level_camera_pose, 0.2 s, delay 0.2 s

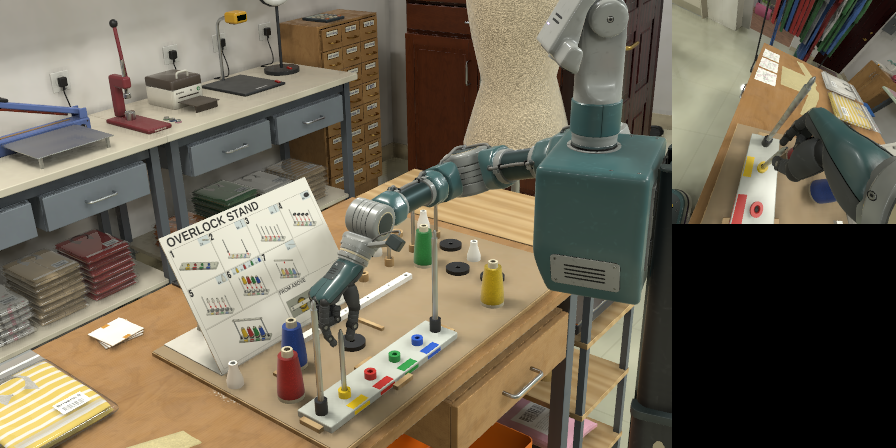R -36 784 1277, 8 98 -19, -84 -4 -54, 9, tips 15 29 124, 15 64 125, 7 43 68, -10 41 60, -22 40 55. Base. Camera 941, -2 40 92, 100 6 0
R491696569508598481416496446009t500500500i500500500m500500500r500500500l500500500 B500500500

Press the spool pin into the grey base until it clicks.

R491695569508598481416496446010m499501504r500500504l500499504
